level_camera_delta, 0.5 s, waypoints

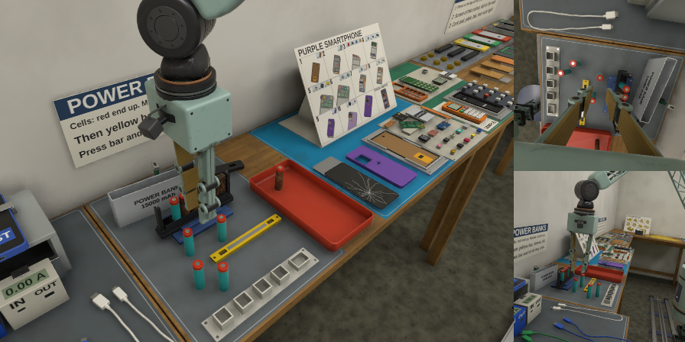R -95 484 519, 1 100 1, -66 0 75, 35. Camera 597, 2 61 79, 100 -3 0

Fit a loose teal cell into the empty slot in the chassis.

R475510474499500502500
